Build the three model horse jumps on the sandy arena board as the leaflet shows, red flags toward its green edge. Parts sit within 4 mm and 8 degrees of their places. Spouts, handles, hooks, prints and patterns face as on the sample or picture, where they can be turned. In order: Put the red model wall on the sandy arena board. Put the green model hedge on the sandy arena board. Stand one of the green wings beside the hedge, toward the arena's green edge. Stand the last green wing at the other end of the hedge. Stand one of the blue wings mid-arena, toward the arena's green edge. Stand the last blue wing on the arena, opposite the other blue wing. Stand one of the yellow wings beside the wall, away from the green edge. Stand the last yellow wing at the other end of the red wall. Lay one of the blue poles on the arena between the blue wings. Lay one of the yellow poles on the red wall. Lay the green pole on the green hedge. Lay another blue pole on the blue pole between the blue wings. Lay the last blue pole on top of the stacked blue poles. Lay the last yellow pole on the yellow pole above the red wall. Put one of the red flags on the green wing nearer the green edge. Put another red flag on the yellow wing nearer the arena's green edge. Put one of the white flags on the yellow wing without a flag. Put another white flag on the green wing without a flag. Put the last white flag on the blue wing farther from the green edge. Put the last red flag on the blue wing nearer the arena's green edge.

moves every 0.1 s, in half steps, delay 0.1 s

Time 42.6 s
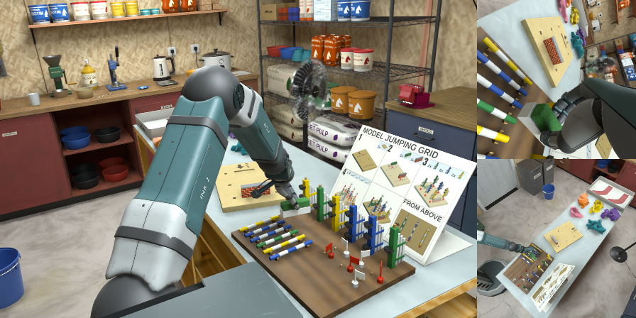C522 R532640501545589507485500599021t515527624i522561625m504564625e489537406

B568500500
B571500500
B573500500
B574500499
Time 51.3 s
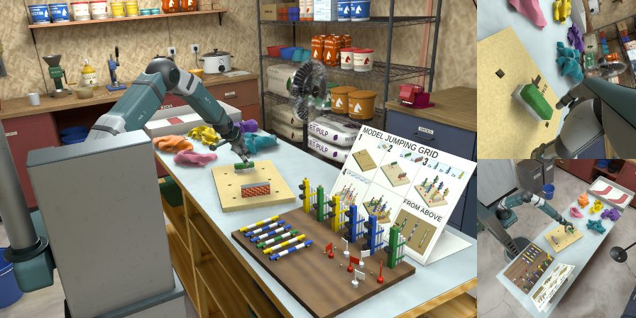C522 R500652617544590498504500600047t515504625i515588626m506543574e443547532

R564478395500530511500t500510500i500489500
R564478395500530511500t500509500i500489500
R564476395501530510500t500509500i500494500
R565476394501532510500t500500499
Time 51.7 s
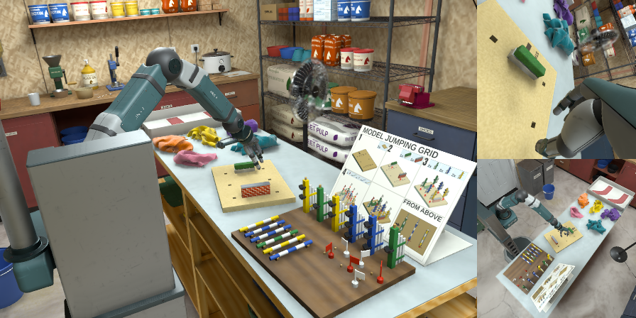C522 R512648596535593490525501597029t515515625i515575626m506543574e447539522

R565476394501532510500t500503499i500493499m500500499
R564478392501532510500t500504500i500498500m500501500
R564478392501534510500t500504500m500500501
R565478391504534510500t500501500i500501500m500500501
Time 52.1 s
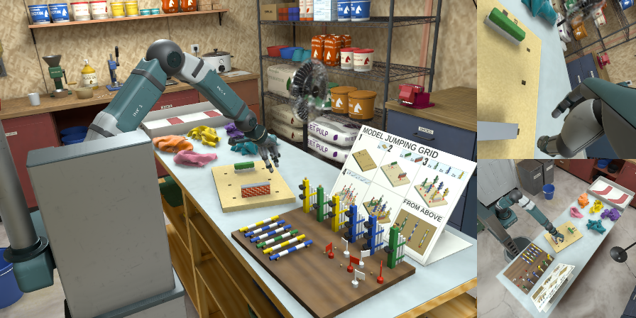C522 R524643574525596485546502589022t515520624i515569625m506543574e450533511

R565478391502534509500t500502500
R565476391502534509500
R564476392502534509500
R564478392504534507500
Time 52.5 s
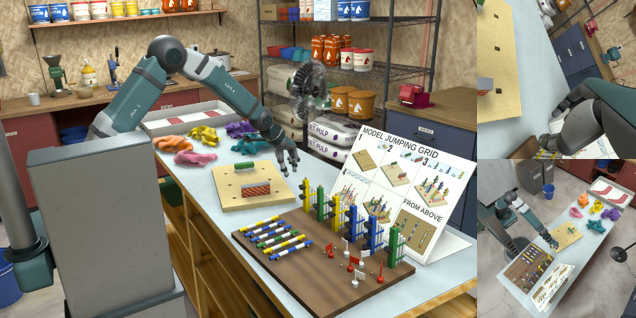C522 R537638552514597482567504574019t516523624i515570625m506543574e454530501

R561478395504532507500
R559478399504530507500
R549482414503526506500
R537488434501520504500
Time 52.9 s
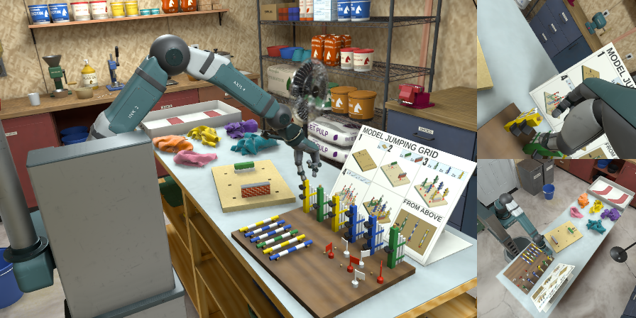C522 R548634533505598483581506559018t516523624i515570625m506543574e458530493

R523492457501512501500
R511496479
hold
hold
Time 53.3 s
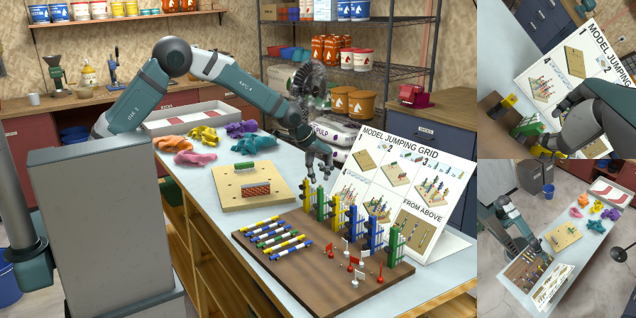C522 R554632521501599485587507548018t516523624i515570625m506543574e459530489

R500504500
R501516499
R501530499499498501500
R500538500
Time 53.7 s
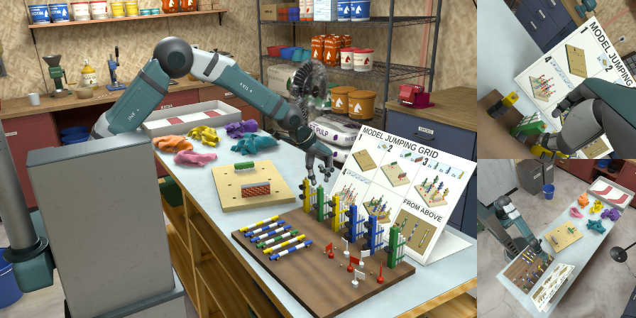C522 R555634521501599484587507549018t516523624i515570625m506543574e460531489

R500534500500500500500
R500522500
hold
hold
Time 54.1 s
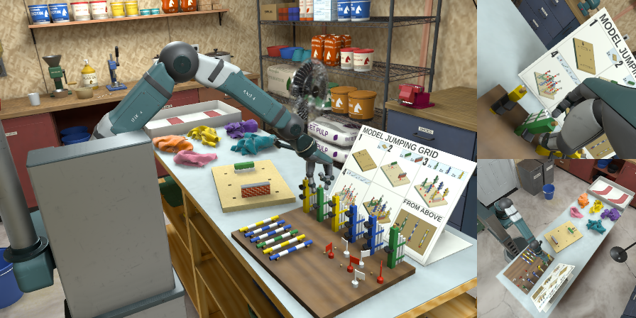C522 R555640521501599484587507549018t516523624i515570625m506543574e463534490

Rt500505500i500495500
hold
Ri500495500
Rt499504500i500495500
Rt499504500i500495500
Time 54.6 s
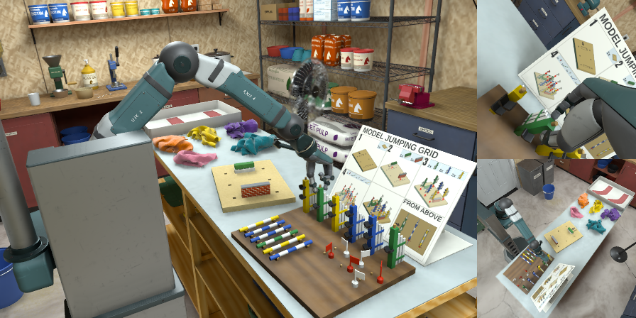C522 R555640521501599484587507549012t516528624i515566625m506543574e463534490

Rt499504500i500495500
Rt500504500i500495500
Rt500504500i500495500
Rt500502499i500497499
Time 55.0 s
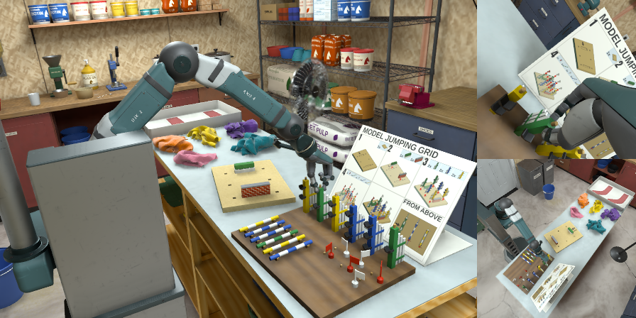C522 R555640521501599484587507549006t515531624i516561626m506543574e463534490

Rt501509497i502491497m500500498
Rt502515495i503486494m500500497
Rt502517494i503484494
Rm500500497
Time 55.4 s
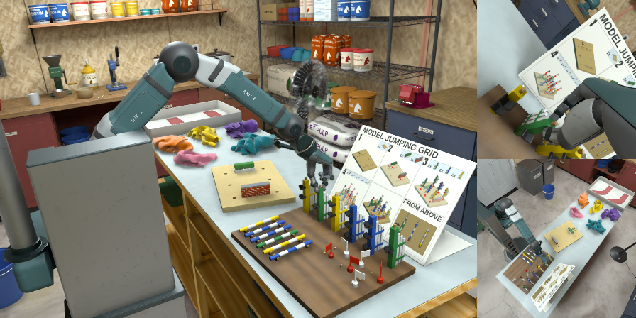C522 R555640521501599484587507549003t515533624i516558625m506544573e463534490

Rt502517494m500500497
Rt502516495i502484494m500500497
Rm500500497
hold
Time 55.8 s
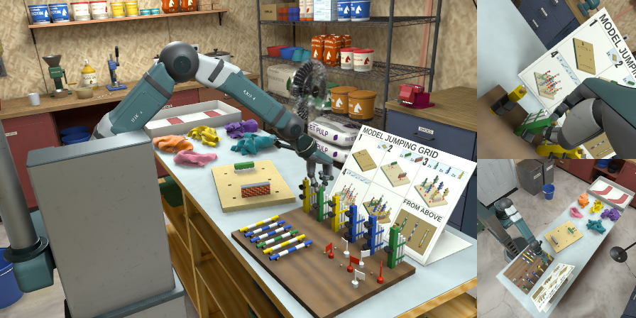C522 R555640521501599484587507549002t515534624i517558625m506544570e463534490

R497496500m500500497
R499478499
R499462499503504503500m500500497
R497462494507518510500
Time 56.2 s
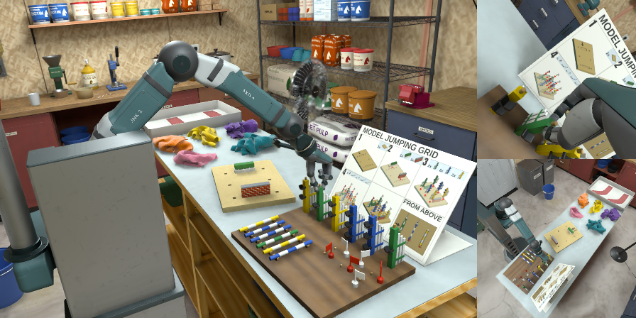C522 R555638521501599484587507549003t515533624i516558625m506544566e462533490

R492474488513532518500m500501497
R491482484517548525500
R488488478520558531500
R485490475521566532500
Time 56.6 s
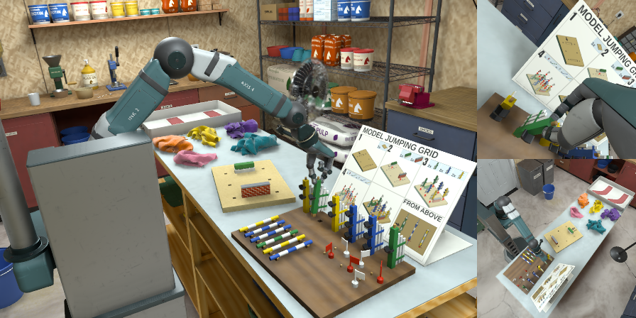C522 R553632519487599494594514530003t515533624i516558625m506545563e460531488

R483490475519570532500
R481488474516572532500
R480488475514574530500
R480488475512576530500
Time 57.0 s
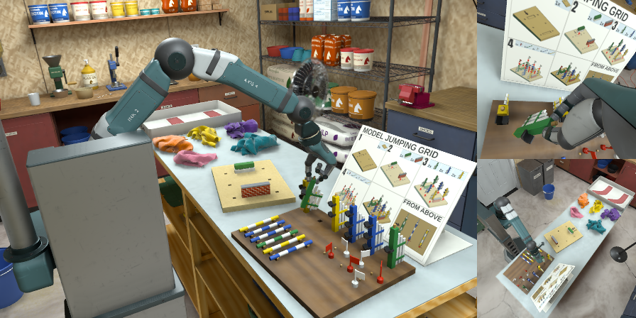C522 R548630515467592520592536486003t515533624i516558625m506545563e461531486

R480490475509574530500
R477490475505574528500
R475488476502574528500
R474488478499576528500
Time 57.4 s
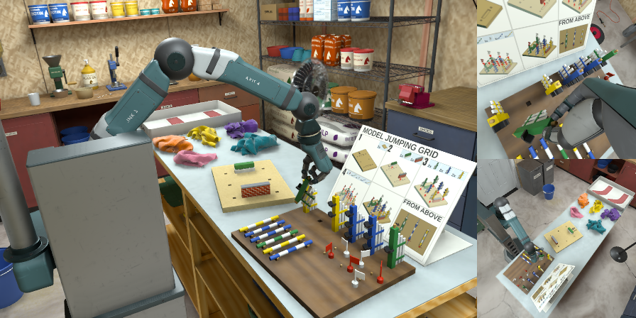C522 R544627511467583545563555445003t515533624i516558625m506545563e461531484

R475488479495576530500
R475488479490576528500
R474488481488574525500
R474486481483574526500
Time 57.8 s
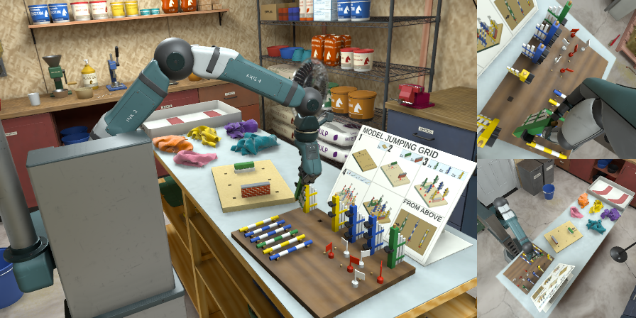C522 R539624507479579557512560421003t515533624i516558625m506545563e462531483

R474484483481574526500
R475486485475574526500
R474486486471572524500
R474484486468570524500
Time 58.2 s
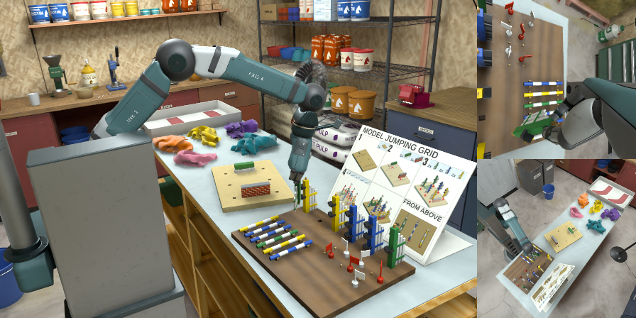C522 R534621503495585552458546421003t515533624i516558625m506545563e463532483

R475484488465566521500
R479486489464560520500
R482490489467552517500
R486492491471540513500
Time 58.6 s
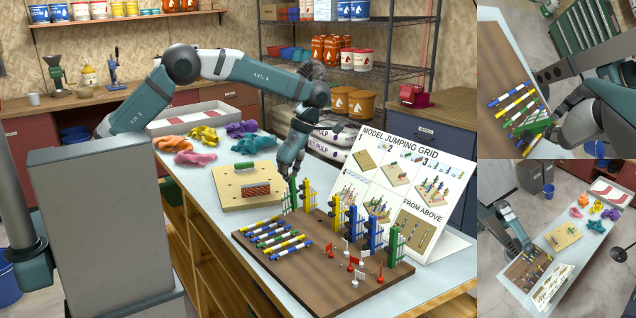C522 R530619499502594533423523440003t515533624i516558625m506545563e466535485

R489494494478528509500
R493496498487516507500
hold
hold
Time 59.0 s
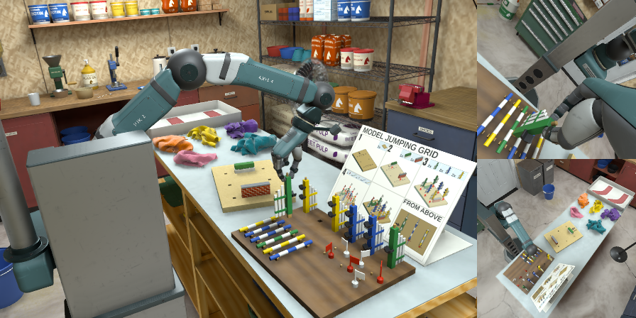C522 R527617497500599514408506461003t515533624i516558625m506545563e468538486

hold
B501500500
B506500500
R500500500 B513500500
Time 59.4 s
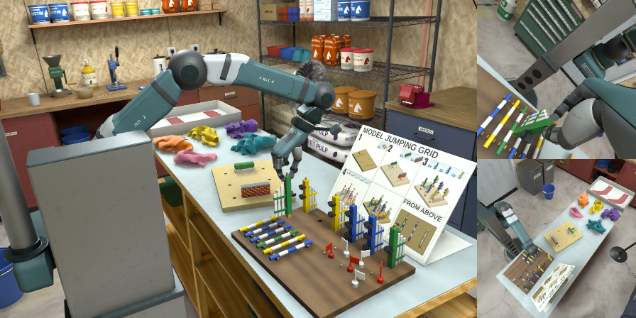C522 R527617497499599514408505461003t515533624i516558625m506545563e468539486

B520500500
B526500500
B532500501
B539500501
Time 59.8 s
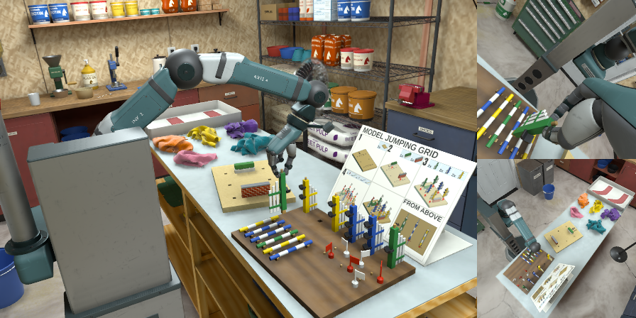C522 R523617505499599514408505461003t515533624i516558625m506545563e465539493

B545500501
B550500501
B554500501
B559500501
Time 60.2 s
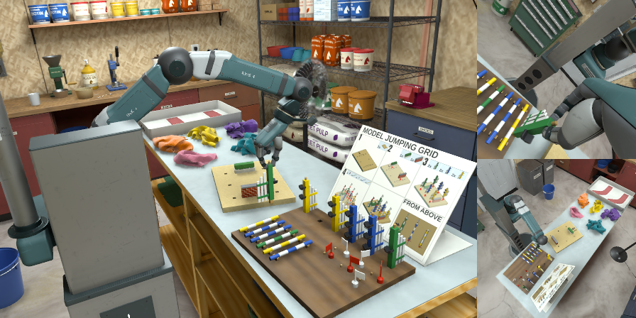C522 R514617523499599514408505461003t515533624i516558625m506545563e457539510

B563500501
B567500501
B570500501
B572500501
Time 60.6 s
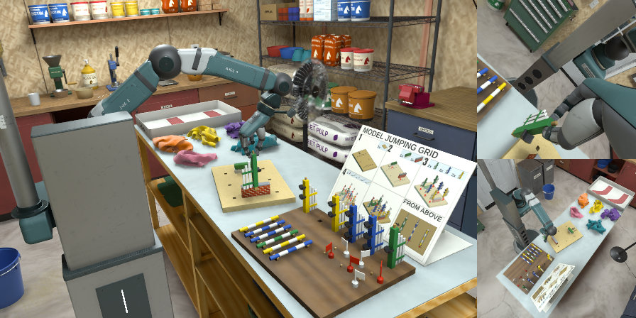C522 R503617548499599514408505461003t515533624i516558625m506545563e446539533

B573500501
B575500502
B576500502
B575500502
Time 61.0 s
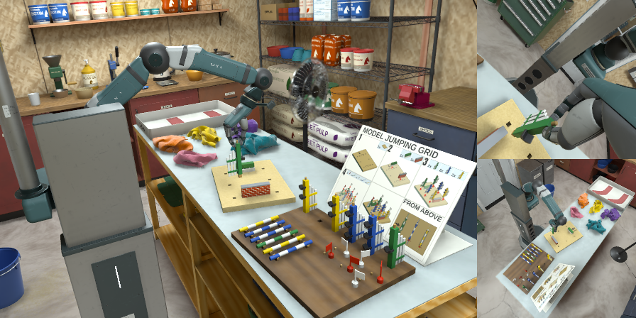C522 R491617573499599514408505461003t515533624i516558625m506545563e432539562

B574500501
B573500501
B572500501
B568500501
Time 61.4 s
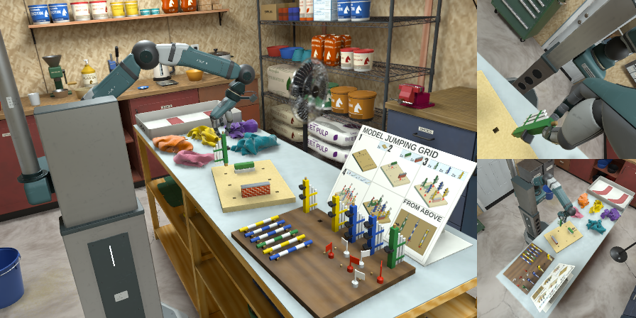C522 R475617605499599514408505460003t515533624i516558625m506545563e418539590

B565500501
B561500501
B557500501
B553500501
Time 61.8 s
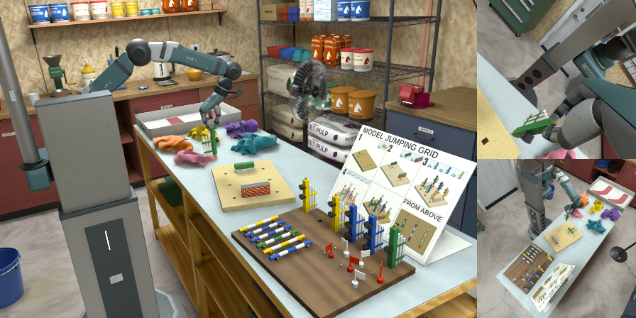C522 R464617627499599514408505460003t515533624i516558625m506545563e406539615

B548500501
B542500501
B536500501
B530500500
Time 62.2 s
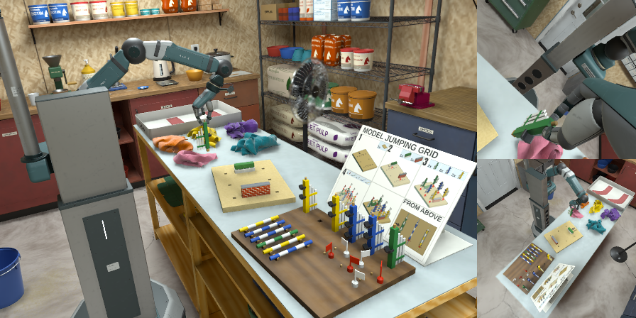C522 R454617648499599514409505460003t515533624i516558625m506545563e397539634

B523500500
B517500500
B510500500
B503500498
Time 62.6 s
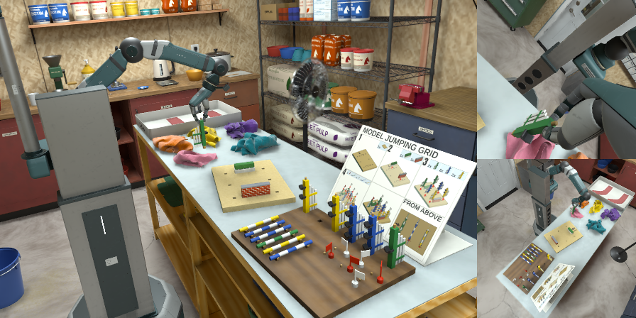C522 R450617656499599514409505460003t515533624i516558625m506545563e392539643

B500500486
B499500468
R500500497 B500500450
R500500497 B500500441
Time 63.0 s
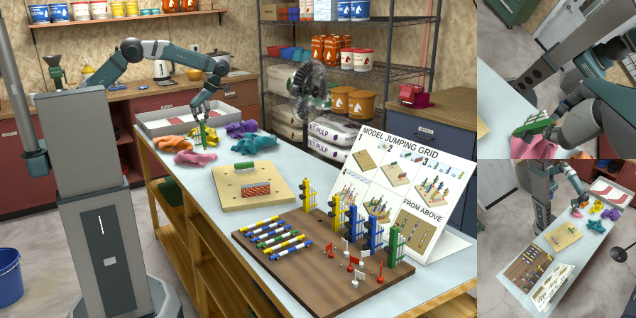C522 R452617650500599514406505465003t515533624i516558625m506545563e393539642

B500500440
B500500449
B500500465
B500500484
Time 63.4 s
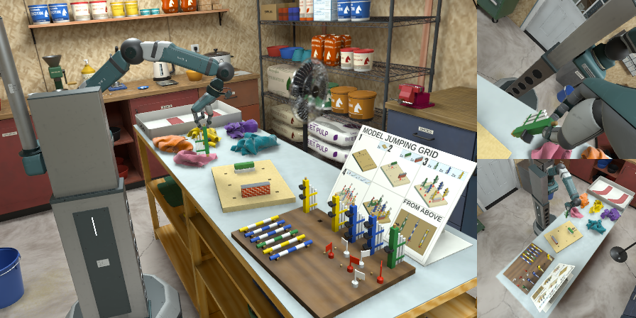C522 R456617630502599514402505481003t515533624i516558625m506545563e397539632

R498500504
hold
hold
hold
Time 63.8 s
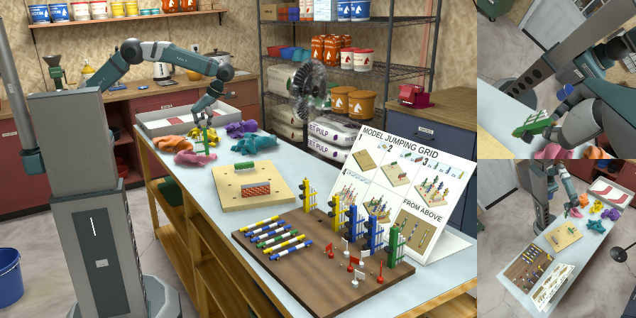C522 R456617628502599513402505482003t515533624i516558625m506545563e397539630

hold
R520516495
R541534489500502500500
R562552484
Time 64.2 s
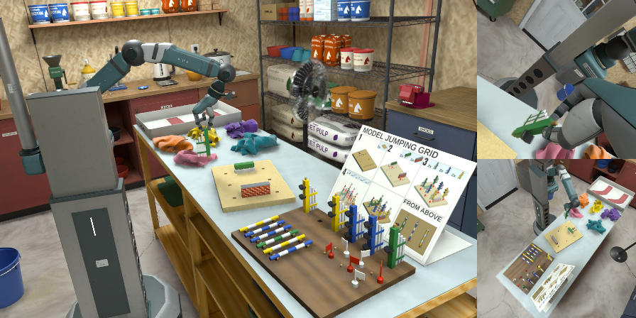C522 R459620628502599514402505482003t515533624i516558625m506545563e398540630

R569558483500502500500
R562552484
R549540488501502499500
R526522493
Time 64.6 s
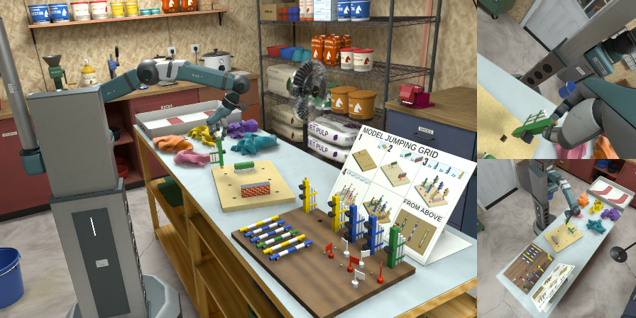C522 R472630625502599514401504484003t515533624i516558625m506545563e410559628

hold
hold
hold
R501506501500500500500
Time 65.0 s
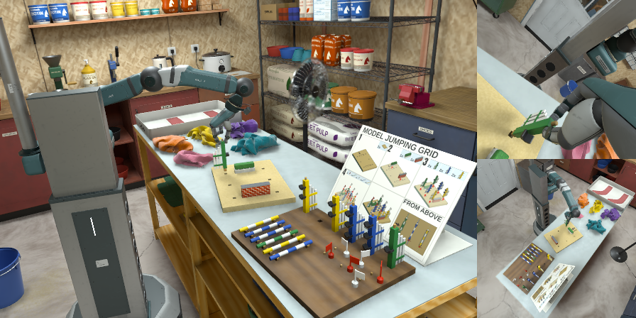C522 R474632624502599514401505484003t515533624i516558625m506545563e412566627

R501512501
R500514503
R499514501
R500516500
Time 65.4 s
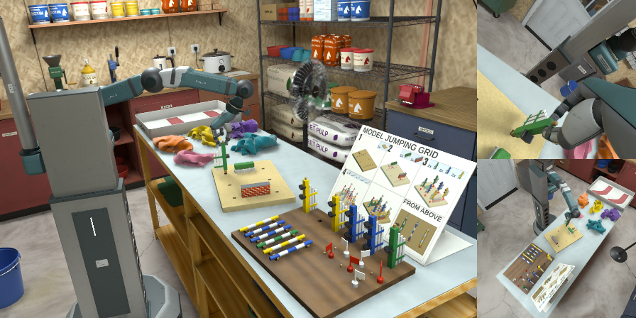C522 R474635624502599514401505484003t515533624i516558625m506545563e412567628

R500514500
R500508500
hold
R500504500
hold
